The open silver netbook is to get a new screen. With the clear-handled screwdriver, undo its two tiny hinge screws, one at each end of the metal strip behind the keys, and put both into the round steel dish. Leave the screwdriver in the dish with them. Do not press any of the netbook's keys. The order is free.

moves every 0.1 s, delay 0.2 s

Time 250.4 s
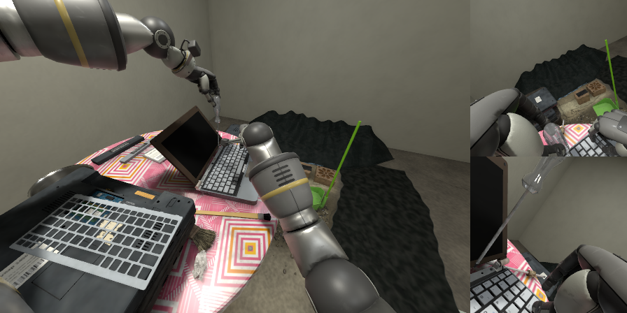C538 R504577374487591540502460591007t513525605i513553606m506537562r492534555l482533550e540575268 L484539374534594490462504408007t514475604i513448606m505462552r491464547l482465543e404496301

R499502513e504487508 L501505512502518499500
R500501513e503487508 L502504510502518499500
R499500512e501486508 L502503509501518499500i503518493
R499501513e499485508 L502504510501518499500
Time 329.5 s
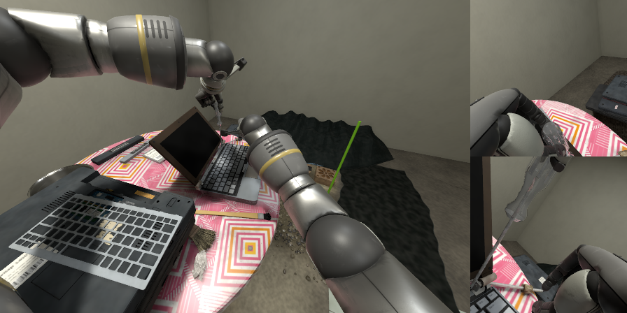C538 R503577388487590541503459591007t513525605i513553606m506537562r492534555l482533550e539559277 L483547383524593529567506426007t514475604i513449605m505462552r491464547l482465543e421501312

L500502500500519500500
L500502500500519500500t504482494
L500501501500519501500
L500501501501520501500
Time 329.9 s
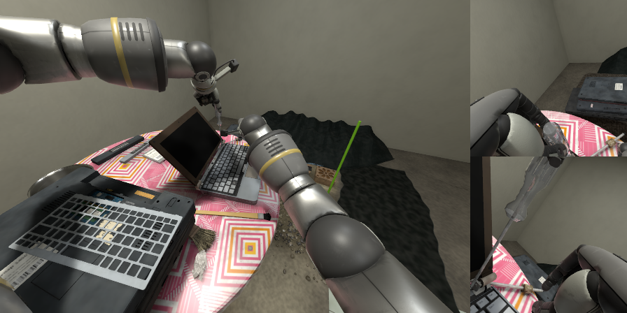C538 R503577388487590541503459591007t513525605i513553606m506537562r492534555l482533550e539559277 L483547383530593522543507410007t515476604i513449605m505462552r491464547l482465543e413503309

L500502501501520500500
L500501501500519500500t501483495
L500500501500519500500
L500501501500519500500t499483495
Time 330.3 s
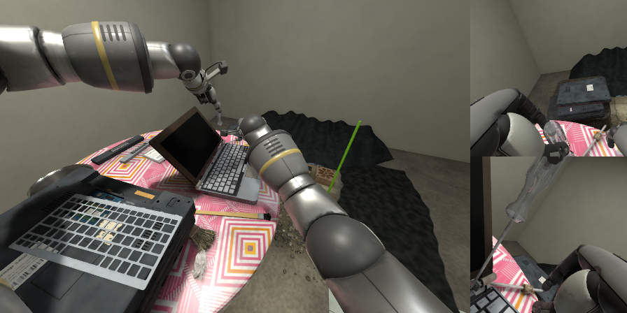C538 R503577388487590541503459591007t513525605i513553606m506537562r492534555l482533550e539559277 L483547383534593513515509401007t518475604i513449605m505462552r491464547l482465543e408505307

L500501501500519501500
L500501501501519501500
L500501501501519501500t499482494
L500501501500519501500
